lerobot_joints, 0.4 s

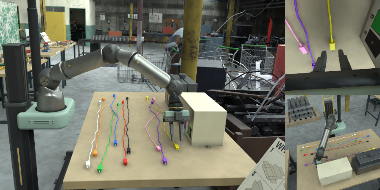R joints 13 61 -23 59 0 51 62, 668 -366 49, 3 -39 -92, 100 8 0, 28. Torso joints 536. Base. Camera 408 -1395 533, 9 96 -27, 100 -9 3
{"j1.pos": 13.4, "j2.pos": 60.9, "j3.pos": -23.1, "j4.pos": 58.8, "j5.pos": -0.3, "j6.pos": 51.4, "j7.pos": 62.3, "grip.pos": 26, "t1.pos": 535.7, "forward.pos": 0.0, "left.pos": 0.0, "turn_left.pos": 0.0}

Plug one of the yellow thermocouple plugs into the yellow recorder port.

{"j1.pos": 13.4, "j2.pos": 63.2, "j3.pos": -23.0, "j4.pos": 59.1, "j5.pos": 0.0, "j6.pos": 48.9, "j7.pos": 63.1, "grip.pos": 26, "t1.pos": 535.8, "forward.pos": 0.0, "left.pos": 0.1, "turn_left.pos": 0.0}
